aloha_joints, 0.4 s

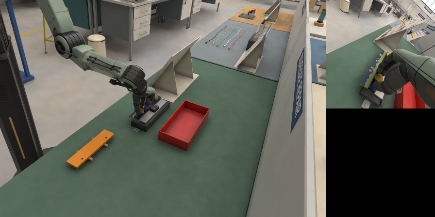R joints 57 23 69 37 -98 -97, 443 -353 75, -1 0 -100, 74 68 0, 29, tips 20 32 148, 31 80 150, 9 80 150, -13 49 73. Torso joints 825. Base. Camera 118 -1179 712, 38 72 -57, 91 -41 10
[1.003, 0.398, 1.208, 0.637, -1.710, -1.687, 0.26, 0.020, 0.032, 0.148, 0.031, 0.080, 0.150, 0.009, 0.080, 0.150, -0.013, 0.049, 0.073, 0.825, 0.000, 0.000, 0.000]

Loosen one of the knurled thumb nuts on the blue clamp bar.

[1.002, 0.172, 1.534, 0.562, -1.389, -1.079, 0.26, 0.019, 0.031, 0.148, 0.031, 0.080, 0.150, 0.009, 0.080, 0.149, -0.013, 0.048, 0.079, 0.825, 0.000, 0.000, 0.000]
